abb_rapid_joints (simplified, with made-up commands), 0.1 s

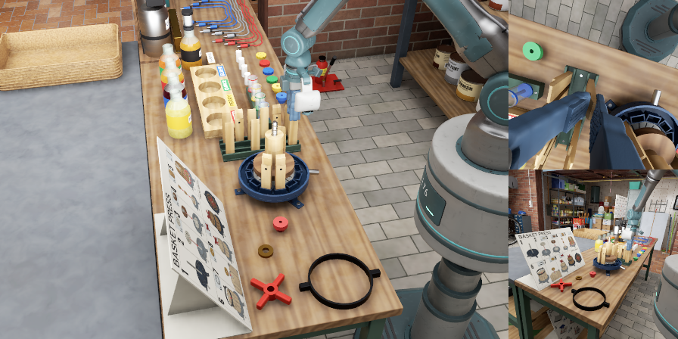R joints 39 44 102 0 34 -46, 464 -354 137, 0 0 -100, -11 99 0, 6. Torso joints 284. Camera 700 940 1034, -7 -76 -65, -100 9 -1
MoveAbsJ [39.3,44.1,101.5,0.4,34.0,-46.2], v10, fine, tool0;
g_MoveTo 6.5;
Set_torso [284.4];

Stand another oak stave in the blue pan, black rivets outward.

MoveAbsJ [38.0,39.7,103.1,0.3,36.9,-37.8], v300, fine, tool0;
g_MoveTo 0.0;
